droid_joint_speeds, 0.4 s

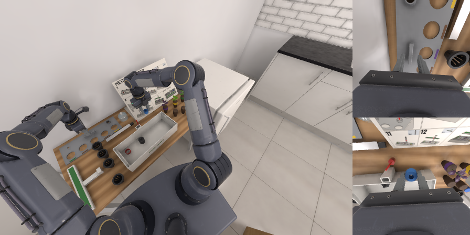R joints -5 51 16 72 -34 74 14, 553 -109 125, -9 -3 -100, 30 -96 1, 31. L joints 6 60 2 53 -24 66 -71, 640 268 55, 0 0 -100, -97 -26 0, 34. Torso joints 505. Base. Camera 38 -37 710, 51 -30 -81, -50 -86 0

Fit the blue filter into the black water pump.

[-0.29, -0.20, 0.02, 0.62, 0.05, -0.28, 0.51, 0.77, 0.00, 0.00, 0.00, 0.00, 0.00, 0.00, 0.00, 0.70, 0.000, 0.000, 0.000, 0.000]
